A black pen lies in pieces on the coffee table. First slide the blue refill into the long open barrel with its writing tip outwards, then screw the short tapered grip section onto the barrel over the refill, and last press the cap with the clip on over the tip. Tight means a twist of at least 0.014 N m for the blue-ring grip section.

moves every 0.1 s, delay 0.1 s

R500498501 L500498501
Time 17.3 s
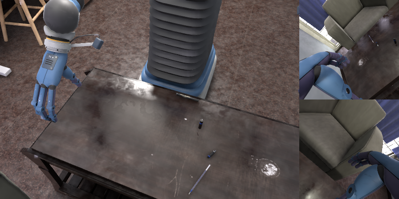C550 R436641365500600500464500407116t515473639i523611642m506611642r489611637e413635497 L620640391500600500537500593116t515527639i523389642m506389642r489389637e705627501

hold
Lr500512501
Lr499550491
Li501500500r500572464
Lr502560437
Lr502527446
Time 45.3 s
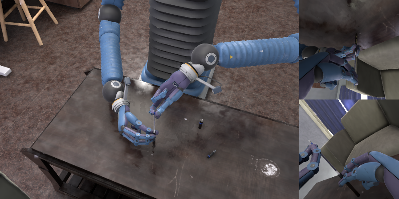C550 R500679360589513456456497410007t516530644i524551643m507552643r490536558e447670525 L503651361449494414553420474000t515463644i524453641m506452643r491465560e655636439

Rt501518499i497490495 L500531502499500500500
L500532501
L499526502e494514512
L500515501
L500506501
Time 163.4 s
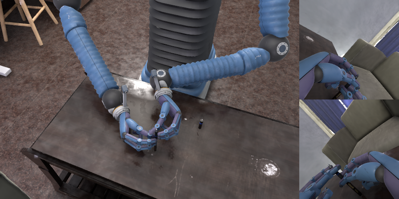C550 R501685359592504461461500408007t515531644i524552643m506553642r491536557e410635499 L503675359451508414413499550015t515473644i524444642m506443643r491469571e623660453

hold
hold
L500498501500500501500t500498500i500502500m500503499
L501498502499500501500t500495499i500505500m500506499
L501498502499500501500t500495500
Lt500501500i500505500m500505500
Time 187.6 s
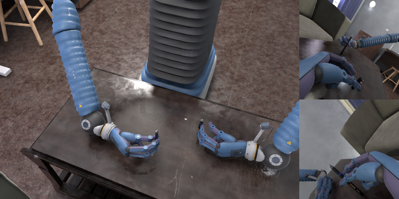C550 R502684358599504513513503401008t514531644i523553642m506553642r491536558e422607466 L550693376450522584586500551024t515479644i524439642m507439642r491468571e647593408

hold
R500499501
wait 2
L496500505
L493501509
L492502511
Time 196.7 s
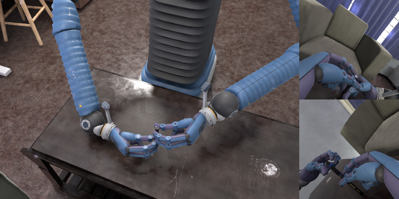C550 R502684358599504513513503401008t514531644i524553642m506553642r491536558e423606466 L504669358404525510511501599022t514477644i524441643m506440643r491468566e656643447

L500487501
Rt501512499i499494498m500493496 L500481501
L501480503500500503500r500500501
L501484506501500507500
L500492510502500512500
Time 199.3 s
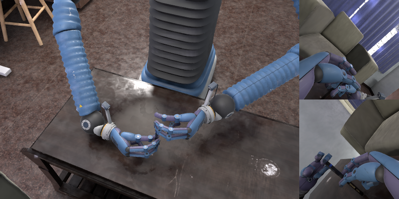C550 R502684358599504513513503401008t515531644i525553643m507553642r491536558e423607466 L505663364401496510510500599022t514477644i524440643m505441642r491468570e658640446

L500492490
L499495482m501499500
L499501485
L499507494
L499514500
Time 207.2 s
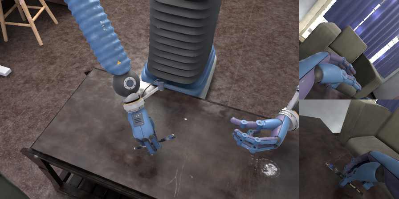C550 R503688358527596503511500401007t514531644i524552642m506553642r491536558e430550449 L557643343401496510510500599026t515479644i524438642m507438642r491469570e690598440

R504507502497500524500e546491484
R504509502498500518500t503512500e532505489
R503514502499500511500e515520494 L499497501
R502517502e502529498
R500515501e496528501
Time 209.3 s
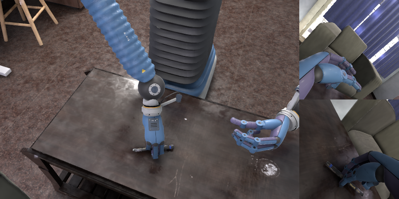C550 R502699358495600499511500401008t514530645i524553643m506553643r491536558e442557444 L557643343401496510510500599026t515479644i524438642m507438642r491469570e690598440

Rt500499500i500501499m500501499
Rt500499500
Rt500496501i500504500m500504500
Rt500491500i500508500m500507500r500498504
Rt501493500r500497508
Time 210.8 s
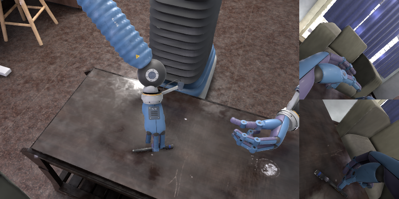C550 R502682358494600499511499401026t515522644i523562642m506562642r491532570e427556450 L557643343401496510510500599026t515479644i524438642m507438642r491469570e690598440

R501471501e488506507
R500483501e494506504
R500491501e499505501
hold
hold
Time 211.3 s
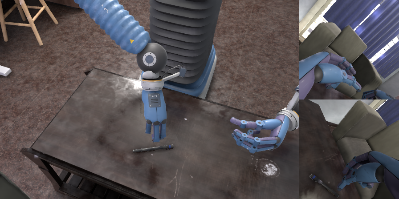C550 R502669359494600499511500401026t515522644i523562642m506562642r491532570e419557454 L557643343401496510510500599026t515479644i524438642m507438642r491469570e690598440

hold
hold
hold
R499498501
hold
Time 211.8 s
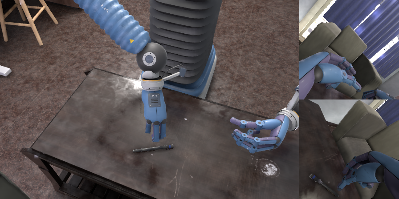C550 R502669359495600499511500401026t515522644i523562642m506562642r491532570e419558454 L556643343401496510510500599026t515479644i524438642m507438642r491469570e690598440

hold
hold
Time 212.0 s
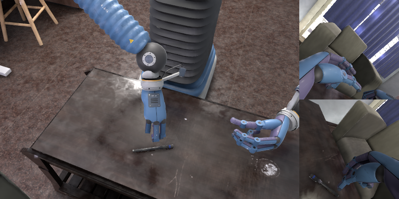C550 R502669359495600499511500401026t515522644i523562642m506562642r491532570e419557454 L557643343401496510510500599026t515479644i524438642m507438642r491469570e690598440

hold
hold
R500498501
done
